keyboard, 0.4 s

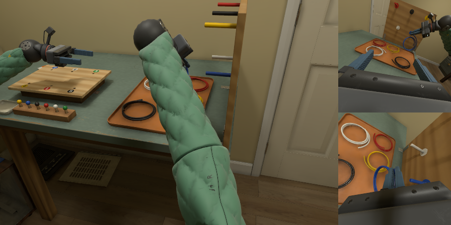R 41 304 754, 43 62 66, 79 -61 6, 5. L -335 329 924, 99 11 -10, -9 -9 -99, 110. Camera 1302, -1 54 84, 100 3 0

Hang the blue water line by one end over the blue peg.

R> d6 r19 w5 e7 l13 x5
